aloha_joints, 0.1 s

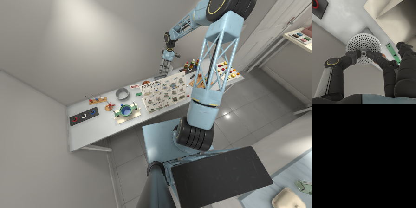R joints 29 46 30 97 -29 46 -127, 753 -99 238, -1 1 -100, -77 64 2, 11, tips 0 -19 175, 30 95 176, 0 15 177, -30 95 176. Torso joints 703. Base. Camera 2 189 984, 44 -10 -89, -22 -97 0
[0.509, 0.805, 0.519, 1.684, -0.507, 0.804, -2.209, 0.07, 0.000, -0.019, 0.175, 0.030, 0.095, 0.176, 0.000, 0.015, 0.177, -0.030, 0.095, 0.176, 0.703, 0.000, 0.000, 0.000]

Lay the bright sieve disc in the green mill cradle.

[0.459, 0.748, 0.535, 1.752, -0.493, 0.793, -2.141, 0.00, 0.000, -0.010, 0.172, 0.030, 0.095, 0.176, 0.000, 0.000, 0.171, -0.030, 0.095, 0.176, 0.703, 0.000, 0.000, 0.000]
